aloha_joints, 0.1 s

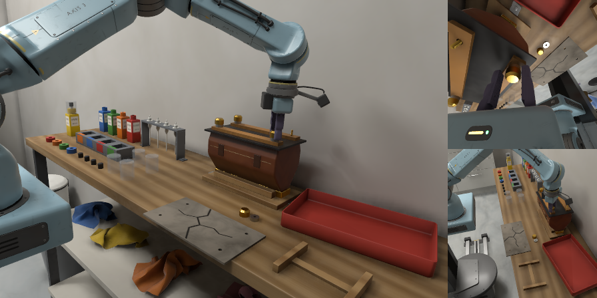R joints 2 52 -48 80 19 78 145, 589 -275 183, 0 1 -100, -68 -73 -1, 34. Torso joints 540. Base. Camera -26 -654 350, 72 63 -28, 67 -74 5
[0.028, 0.904, -0.842, 1.405, 0.323, 1.359, 2.539, 0.47, 0.540, 0.000, 0.000, 0.000]

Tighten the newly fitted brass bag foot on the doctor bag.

[0.106, 0.869, -0.696, 1.369, 0.217, 1.316, 2.133, 0.47, 0.540, 0.000, 0.000, 0.000]
